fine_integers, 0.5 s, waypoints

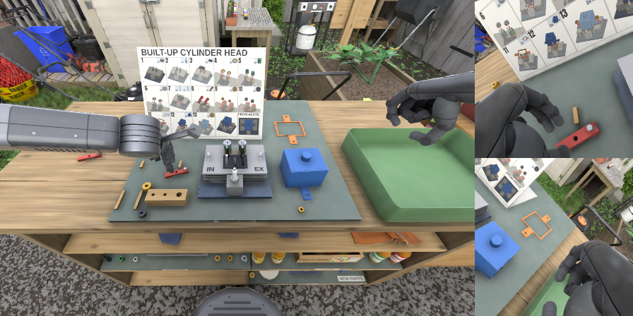R 369 -328 246, 0 -1 -100, 97 26 0, 16, tips 18 25 106, 17 68 108, 6 43 74, -10 40 66, -22 39 59. L 448 196 61, 0 0 -100, -95 -32 0, 23, tips 15 -28 124, 24 -66 125, 6 -65 125, -10 -40 66, -21 -39 59. Base. Head 0 45. Camera 71 -3 494, 68 0 -73, 0 -100 0
36891,-32764,24641,19127,24908,-87,1553,1771,2525,10630,1711,6817,10799,609,4339,7411,-978,4029,6609,-2159,3898,5912,44766,19643,6146,25529,-18255,-16,2304,1486,-2753,12417,2364,-6568,12521,635,-6547,12491,-970,-4024,6649,-2149,-3873,5943,0,0,0,5,7867

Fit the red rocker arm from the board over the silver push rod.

36880,-32758,24654,19131,24906,-89,1553,1762,2511,10662,1756,6840,10839,608,4346,7428,-982,4033,6590,-2124,3894,5852,44782,19554,2800,25530,-18259,5,2324,1501,-2770,12463,2341,-6517,12491,634,-6566,12499,-976,-4052,6623,-2129,-3873,5945,-17,-12,-3,12,7867
